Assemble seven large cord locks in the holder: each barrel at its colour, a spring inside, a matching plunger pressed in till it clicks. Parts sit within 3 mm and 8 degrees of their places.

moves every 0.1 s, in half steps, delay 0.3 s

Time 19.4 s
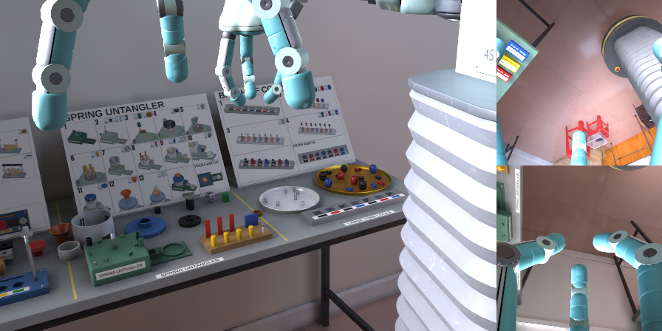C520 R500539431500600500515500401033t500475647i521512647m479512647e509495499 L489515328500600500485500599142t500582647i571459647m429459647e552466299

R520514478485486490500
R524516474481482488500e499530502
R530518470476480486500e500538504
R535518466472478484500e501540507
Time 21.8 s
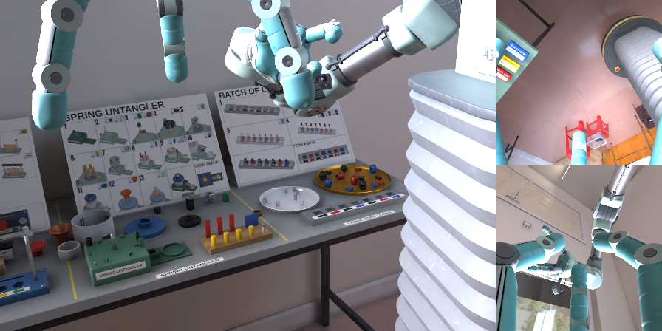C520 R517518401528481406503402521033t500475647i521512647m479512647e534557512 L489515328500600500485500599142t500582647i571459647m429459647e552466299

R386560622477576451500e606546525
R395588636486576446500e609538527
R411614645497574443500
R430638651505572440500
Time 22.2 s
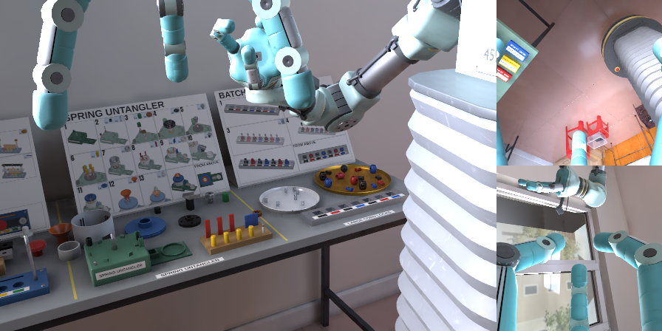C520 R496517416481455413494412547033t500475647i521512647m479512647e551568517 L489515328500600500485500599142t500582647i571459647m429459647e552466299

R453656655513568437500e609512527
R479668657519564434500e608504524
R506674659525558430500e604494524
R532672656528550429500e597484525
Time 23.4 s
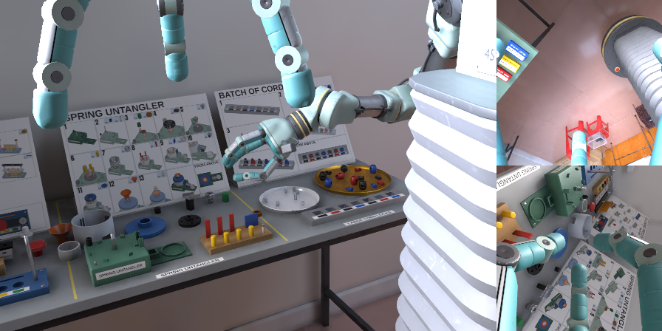C520 R488590492413546482451425545033t500475647i521512647m479512647e605566533 L489515329500600500485500599142t500582647i571459647m429459647e552466299

R614532563510500447500e533468514
R609520554509498451500e529468514
R606512548508496453500e526468515
R600502542508492457500e522468515
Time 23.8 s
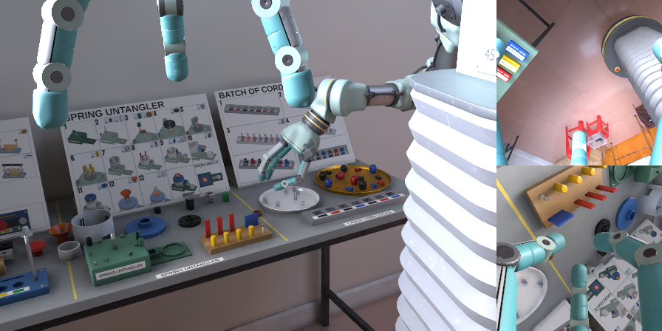C520 R511606512439579496427446541033t500475647i521512647m479512647e614560536 L489515329500600500485500599142t500582647i571459647m429459647e552466299

R591496536506490461500e518470513
R585492531504490464500e516472512
R576488526504490469500e514472512
R569486523503488472500e513474511
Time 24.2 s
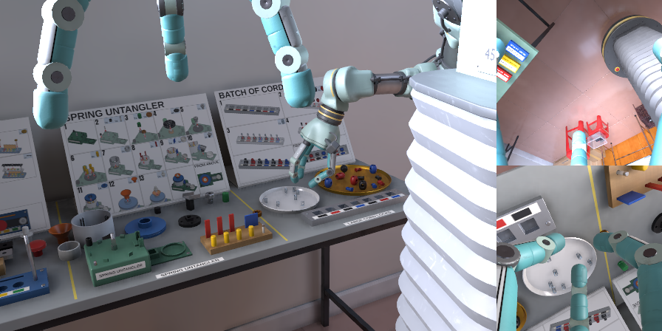C520 R528610520461592499414464537033t500475647i521512647m479512647e620554538 L489515329500600500485500599142t500582647i571459647m429459647e552466299

R561484521502488474500e510476512
R554482518502488479500e506478510
R547484514503490481500e505480509
R539484510501492485500e505482509
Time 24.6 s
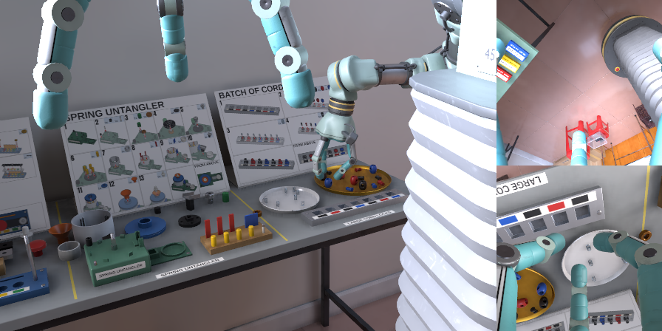C520 R545608526483599500406484530033t500475647i521512647m479512647e624550539 L489515329500600500485500599142t500582647i571459647m429459647e552466299

R533486510500494487500e501486507
R525490508500494491500e499488506
R518492504501496494500e498492504
hold
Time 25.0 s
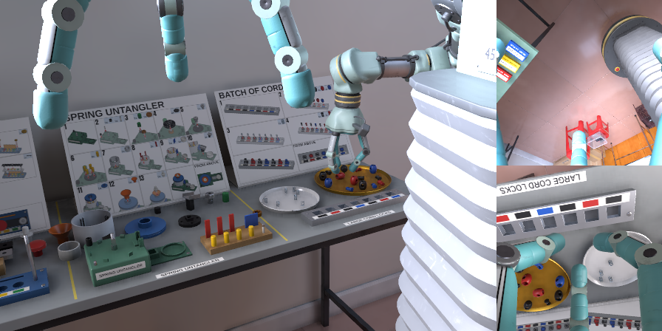C520 R554606529495600500403495523033t500475647i521512647m479512647e626546540 L489515329500600500485500599142t500582647i571459647m429459647e552466299

hold
hold
hold
hold
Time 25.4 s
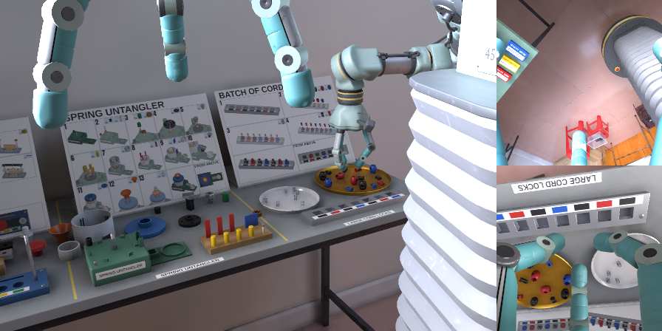C520 R557605530500600500402500521033t500475647i521512647m479512647e627545541 L489515329500600500485500599142t500582647i571459647m429459647e552466299

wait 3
R503496504500508500500t500501500i499500500m501500500
R502496514500520500500e497500501
R503498530500542500500e500516491
R505498549500562500500e503518490
R506498565500586500500e503508495
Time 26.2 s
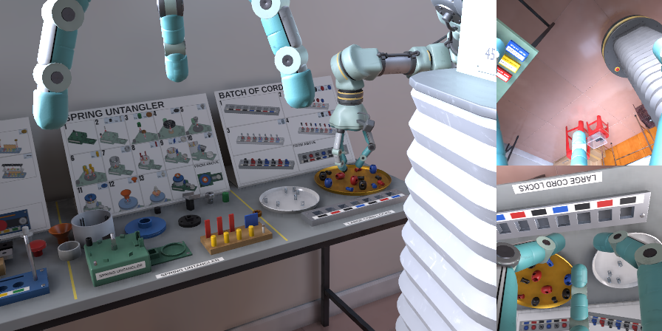C520 R557605531500600500403500523033t500476647i521512647m479512647e627545541 L489515329500600500485500599142t500582647i571459647m429459647e552466299

R506498579500602500500e500492504
R505498585500612500500e495500502
R505498589500616500500e489510499
R506498588500616500500e486508502
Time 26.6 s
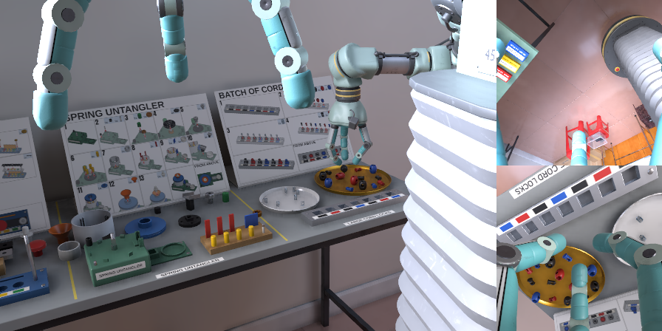C520 R557605540500600500420500560032t500476647i521512647m479512647e628547539 L489515329500600500485500599142t500582647i571459647m429459647e552466299

R506498588501616498500e484496510
R505508589503616499500e480492513
R505522589503618499500e475500510
R505540589502616501500e468510506
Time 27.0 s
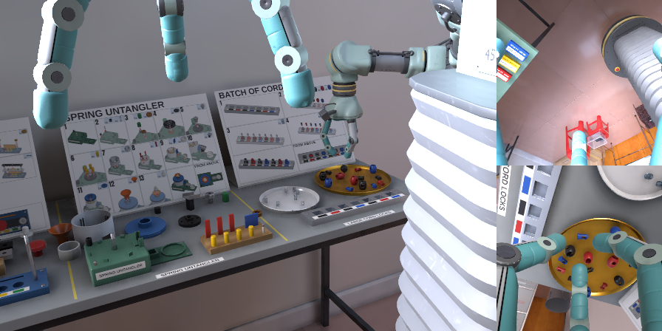C520 R558605555500600499478501597032t500476647i521512647m479512647e627547540 L489515329500600500485500599142t500582647i571459647m429459647e552466299

R505552585502614501500e462520504
R507560577502602501500e460524500
R506558565503588499500e458526499
R504548546503562499500
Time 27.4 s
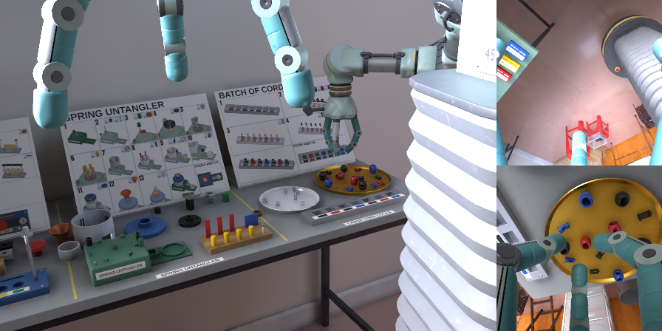C520 R559610571500600499547501588032t500476647i521512647m479512647e623547541 L489515329500600500485500599142t500582647i571459647m429459647e552466299

R503534530502542501500
R502518514
R503506504502508501500
hold
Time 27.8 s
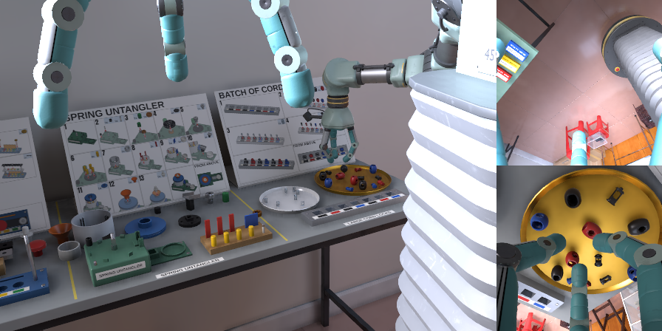C520 R559619582501600499582500557032t500476647i521512647m479512647e616551542 L488515329500600500485500599142t500582647i571459647m429459647e552466299

hold
hold
Rt500504501i501500500m499500500
hold
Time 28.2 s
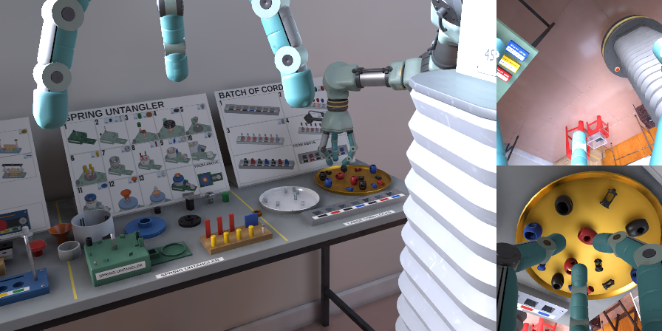C520 R559622584500600500587500549032t500476647i521512647m479512647e614552541 L489515329500600500485500599142t500582647i571459647m429459647e552466299

Rt500504501
Rt500506500
R503496499t500506499
hold
hold
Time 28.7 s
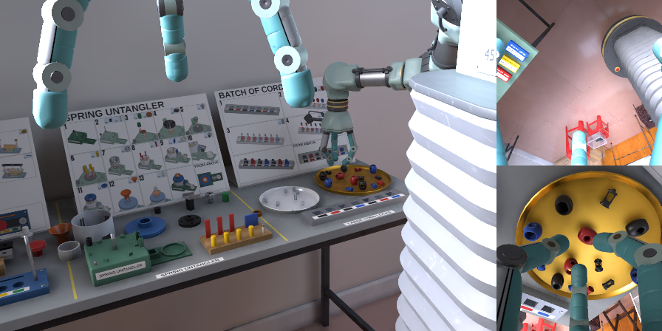C520 R559622584500600500587500549030t500480648i521512647m479512647e614552541 L488515329500600500485500599142t500582647i571459647m429459647e552466299

hold
hold
R501514498500502500500
R501532498
R503542499
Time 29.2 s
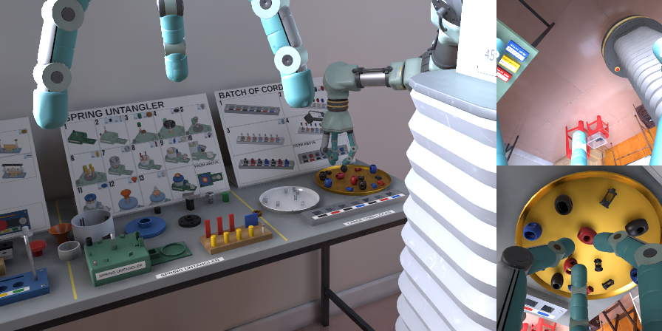C520 R559622584500600500587500549026t500486647i521512647m479512647e614552541 L489515329500600500485500599142t500582647i571459647m429459647e552466299

R501540498
R503534499
R501530498
R503524499
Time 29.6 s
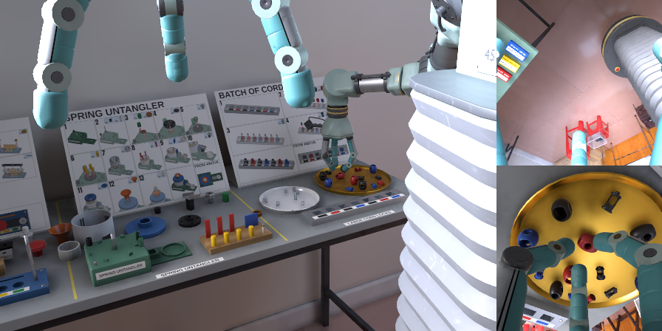C520 R559627584501600500587500548026t500486647i521512647m479512647e613555540 L488515329500600500485500599142t500582647i571459647m429459647e552466299

R501518498
hold
hold
hold
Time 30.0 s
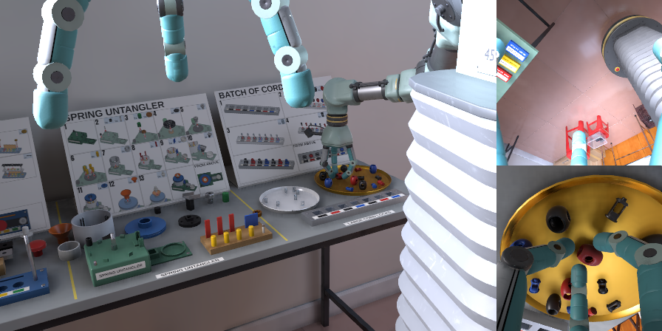C520 R559633584500600500587500549026t500486647i521512647m479512647e610557539 L488515329500600500485500599142t500582647i571459647m429459647e552466299

Rt500504500i495498500m505498500
Rt500505500i495497500m505497500
Rt500505500i495497500m505497500
Rt500505500
Rt500505500i499500499m501500499
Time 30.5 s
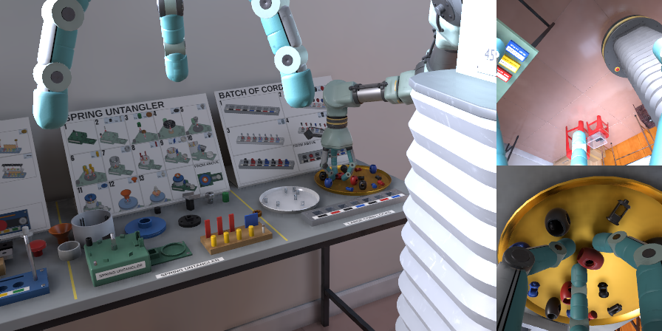C520 R559634584500600500587500549022t500488647i519511647m481511647e610558538 L489515329500600500485500599142t500582647i571459647m429459647e552466299

Rt500502499i495498498m505498498
Rt500501498i493497497m506497497
hold
R503494499i494498498m506498498
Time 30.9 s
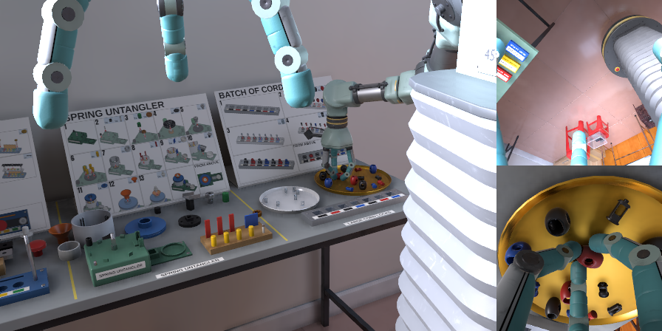C520 R559634584500600500587500549015t500494647i518510647m482510647e610558538 L489515329500600500485500599142t500582647i571459647m429459647e552466299

R504480497502502501500
R504464497
R504442497501500503500
R502428496502496501500
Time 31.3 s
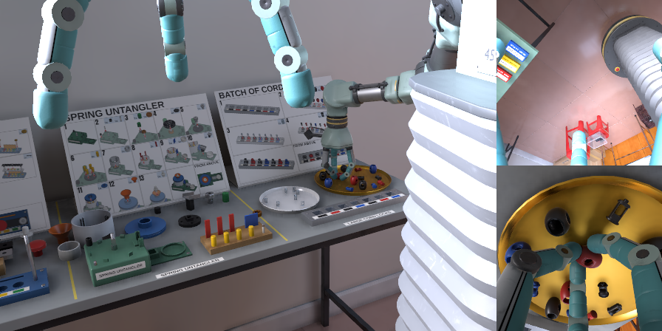C520 R559634584500600500587500548013t500494645i517508647m483508647e610558538 L488515329500600500485500599142t500582647i571459647m429459647e552466299

R501432494504486502500e522474511
R499448488505476503500e521486503
R498470481510462503500e524500492
R497486474513450502500e527508486
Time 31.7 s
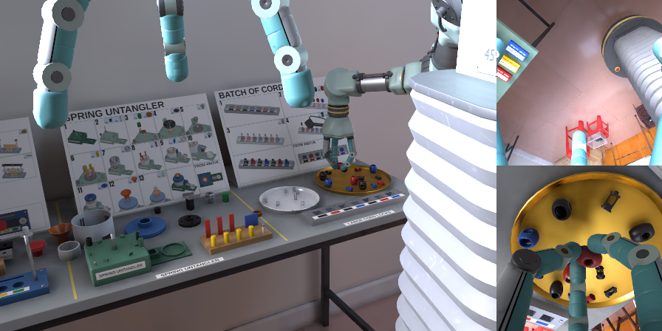C520 R559624584500600501587500549013t500494645i517508647m483508647e614554540 L489515329500600500485500599142t500582647i571459647m429459647e552466299

R498494468519434503500
R496498462521420502500
R493498454528404498500
R492498449534394494500
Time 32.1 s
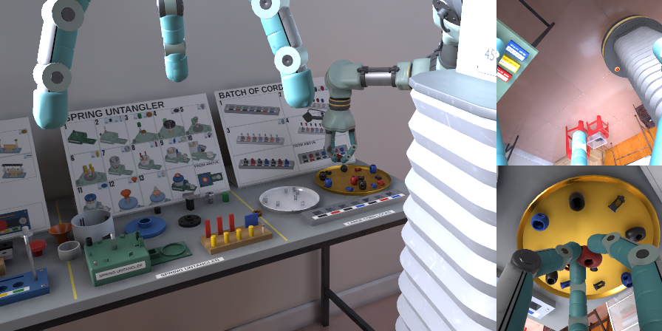C520 R558619581497600507573497569013t500494645i517508647m483508647e619553539 L488515329500600500485500599142t500582647i571459647m429459647e552466299

R492498445539388488500
R492498445542386483500
R492498445545386477500
R492498445546386474500
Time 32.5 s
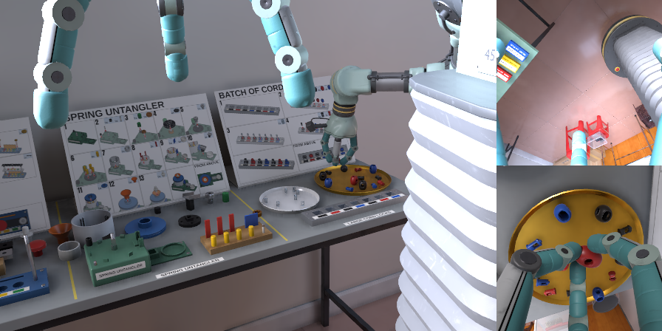C520 R557620573491597521523481596013t500494645i517508647m483508647e626555535 L489515329500600500485500599142t500582647i571459647m429459647e552466299

R492498445549388468500
R492500445552392463500
R490500444554394458500
R492500445556398454500
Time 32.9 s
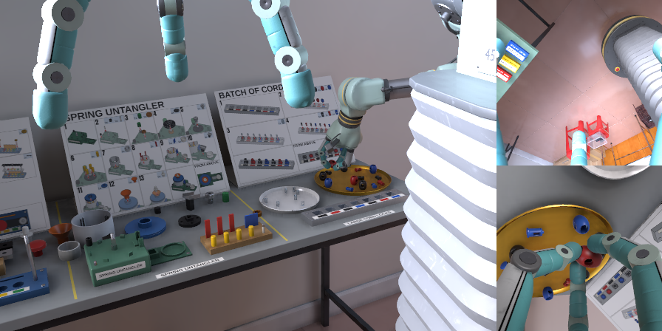C520 R555619565484592536462460583013t500494645i517508647m483508647e633554532 L489515329500600500485500599142t500582647i571459647m429459647e552466299

R492498445559402449500
R492500445560406445500e448488533
R491498446563410440500
R491500446565414436500t500500501
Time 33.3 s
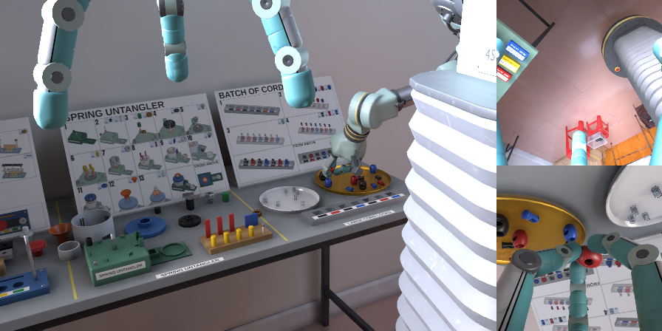C520 R553620555476580554410461517013t500494645i517508647m483508647e633550535 L489515329500600500485500599142t500582647i571459647m429459647e552466299

R491500446567420432500
R492500445567424428500t500501500
R491500446568428424500t500501499
R491500446570434421500
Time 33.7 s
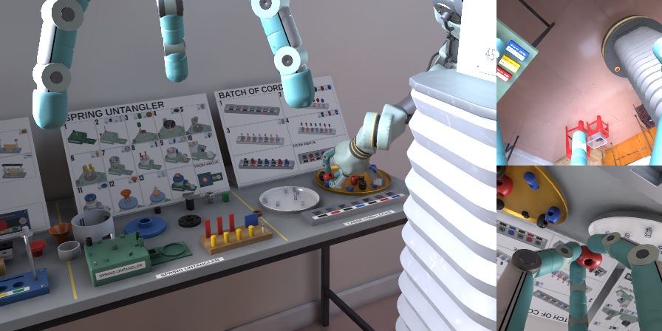C520 R551620546469567568410502457014t500494646i517508647m483508647e624549540 L488515329500600500485500599142t500582647i571459647m429459647e552466299

R492500449569442423500
R491500451565450427500e458558464
R493500456558458433500
R494500463551466441500
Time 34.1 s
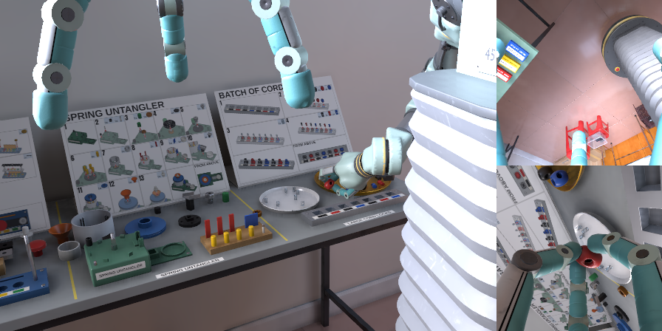C520 R549619538465553577443553438013t500494646i517508647m483508647e615558537 L489515329500600500485500599142t500582647i571459647m429459647e552466299

R496504471542474451500
R497508479534482463500
R499514484522488473500
R501516489515492483500
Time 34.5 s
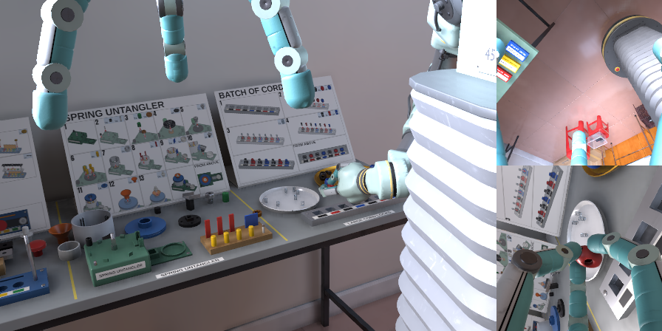C520 R547619529462536585494591458013t500494646i517508647m483508647e609568531 L488515329500600500485500599142t500582647i571459647m429459647e552466299

R500512496
R501504498
hold
R503498499500500500500
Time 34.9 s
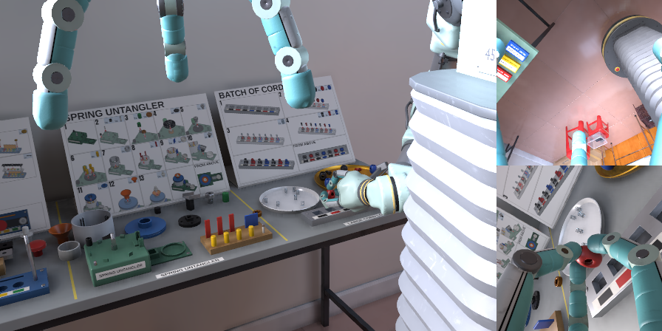C520 R546622527460531587512595472013t500494646i517508647m483508647e606572527 L489515328500600500485500599142t500582647i571459647m429459647e552466299

hold
R502500501
R502508501
R502516501
R502522501
R502524501
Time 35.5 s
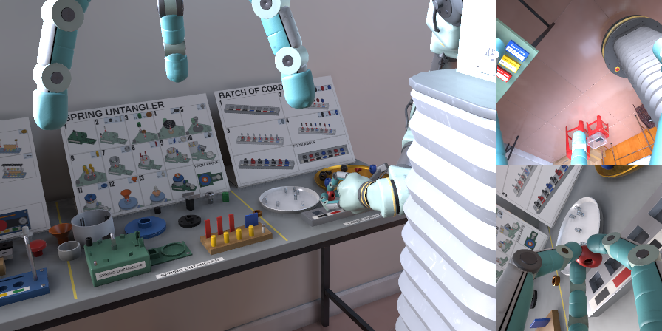C520 R546622527460530587512595472013t500494646i517508647m483508647e606572526 L489515328500600500485500599142t500582647i571459647m429459647e552466299

R503520499
R503518499498500499500
R503512499
R502508501
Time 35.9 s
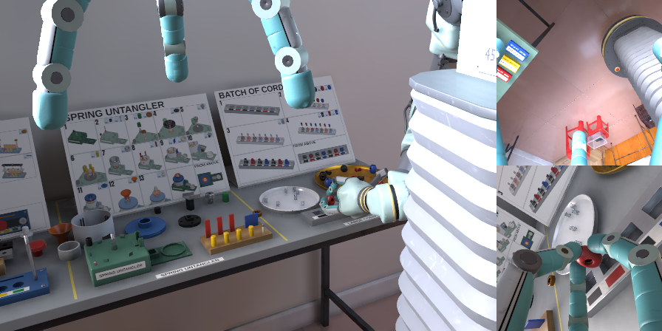C520 R546626527460530587512595472013t500494646i517508647m483508647e605573526 L489515328500600500485500599142t500582647i571459647m429459647e552466299

R502504501
hold
Rt500499500
hold
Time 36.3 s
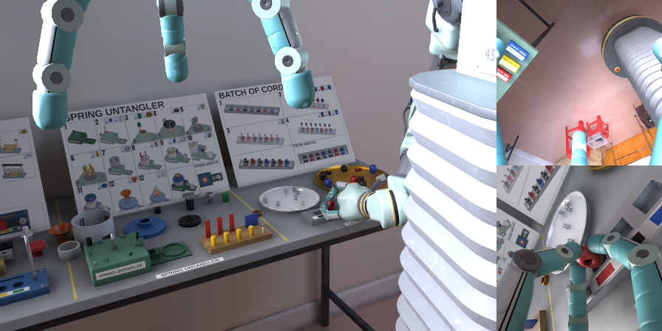C520 R546629527460531586513595472013t500494646i517508647m483508647e604574525 L489515329500600500485500599142t500582647i571459647m429459647e552466299

Rt500501500
hold
Rt500497500i497500498m504500498
Rt500489500i500502499m500502499
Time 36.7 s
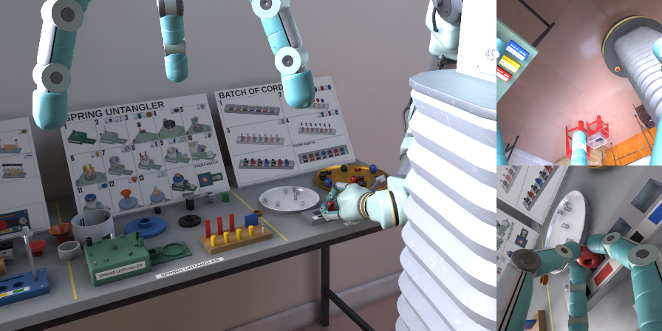C520 R546629527460531586513595472014t500493646i517508647m483508647e604574525 L489515329500600500485500599142t500582647i571459647m429459647e552466299

Rt500484501i503504500m497504500
Rt500487501
Ri503503500m497503500
Ri502503500m498503500
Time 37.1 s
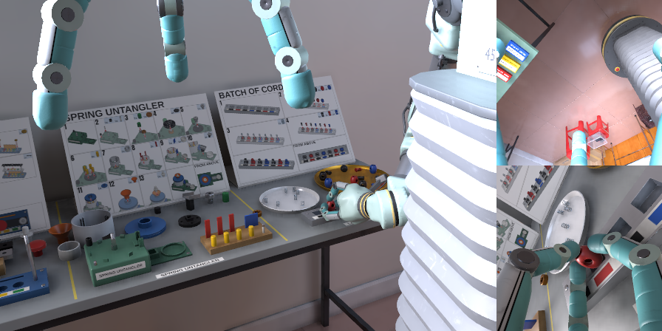C520 R546629527460531586513595472017t500490646i518508646m482508646e604574525 L489515329500600500485500599142t500582647i571459647m429459647e552466299

hold
R504498497i502503501m498503501
R506486492i502504501
R510472485
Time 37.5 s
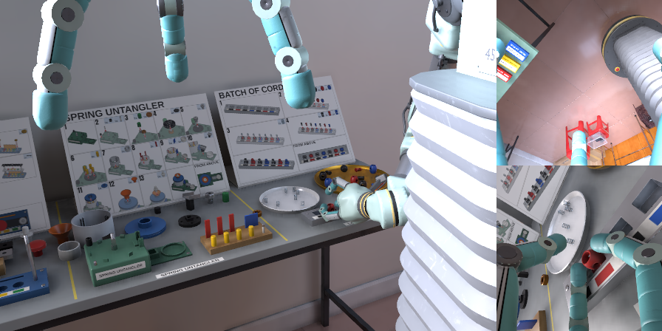C520 R546629527460531586513595472029t500477647i520510646m480511646e604574525 L489515328500600500485500599142t500582647i571459647m429459647e552466299

R510460489498500499500i501501500m500501500
R509456500494500499500i499499500m501499500e506482519
R505468522487502498500i499498500
R503482544478502496500
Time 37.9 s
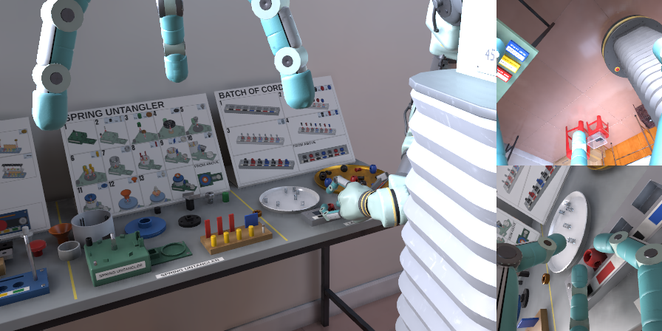C520 R547627526460531586513595471033t500477647i521513647m479513647e605574525 L488515329500600500485500599142t500582647i571459647m429459647e552466299

R504492569467504495500
R505492585457506492500
R508492597451508491500
R510492601449510490500
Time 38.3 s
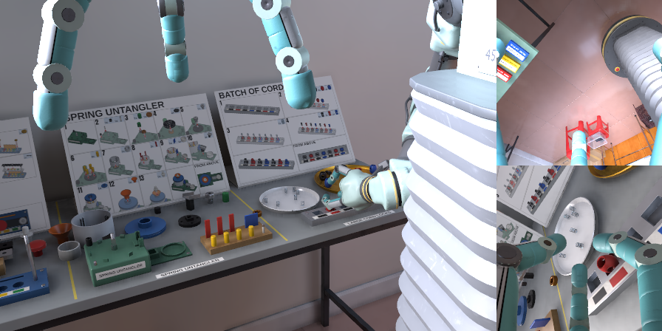C520 R548622528461538584514593465031t500477647i521512647m479512647e606568531 L489515328500600500485500599142t500582647i571459647m429459647e552466299

R511492599449512490500
R511492595451512491500
R513494591453512490500
R514494589453514490500
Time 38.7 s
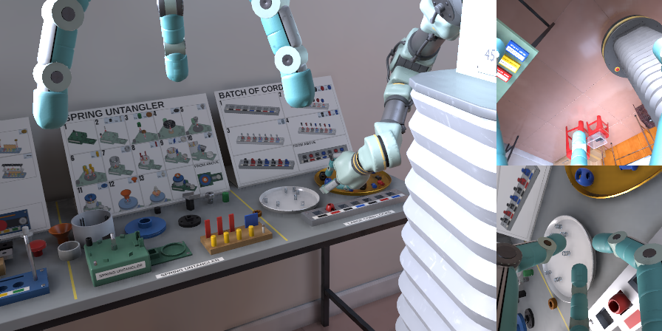C520 R549622544467561572516579440031t500477647i521512647m480512647e597542549 L489515329500600500485500599142t500582647i571459647m429459647e552466299

R516494590454516489500
R519492592454518489500
R523492594456518490500
R526492593459518489500
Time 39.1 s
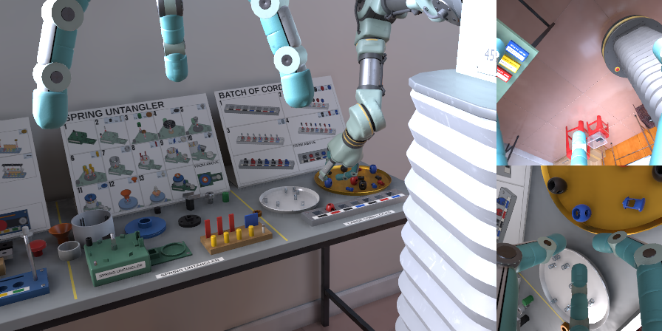C520 R551622561475581553515558420031t500477647i521512647m480512647e576510555 L488515329500600500485500599142t500582647i571459647m429459647e552466299

R531494591461518488500
R534494586463520489500
R536494580467520490500
R537494574471520490500
